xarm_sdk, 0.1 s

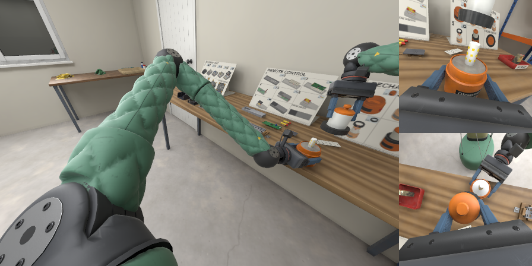R 828 -8 193, -43 -13 -89, -28 96 0, 55. L 750 36 42, 84 -52 -17, -53 -85 0, 83. Base. Camera 129 61 425, 62 57 -54, 67 -74 -1
right.set_servo_cartesian([828.0, -7.6, 192.8, 179.9, -26.7, -163.5])
right.set_gripper_position(423)
left.set_servo_cartesian([750.3, 35.8, 42.1, 178.9, -80.4, -30.8])
left.set_gripper_position(643)
base.move(0.0, 0.0, 0.0)

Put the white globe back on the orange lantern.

right.set_servo_cartesian([781.3, 21.9, 193.3, 180.0, -26.8, -141.5])
right.set_gripper_position(348)
left.set_servo_cartesian([750.3, 36.3, 42.0, 178.6, -80.3, -30.4])
left.set_gripper_position(567)
